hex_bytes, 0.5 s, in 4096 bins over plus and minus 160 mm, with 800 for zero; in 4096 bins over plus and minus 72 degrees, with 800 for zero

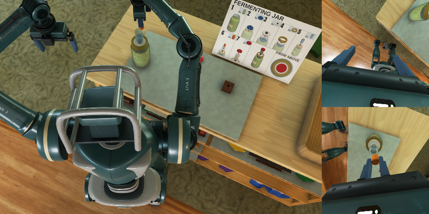R -81 974 799, -1 100 1, -5 -1 100, 21. L -365 874 598, 0 100 0, 100 0 -2, 110. Base. Camera 1292, 0 92 39, 100 0 0

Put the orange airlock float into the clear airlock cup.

87A7E582F800800800E5E800800800800800800000800800800
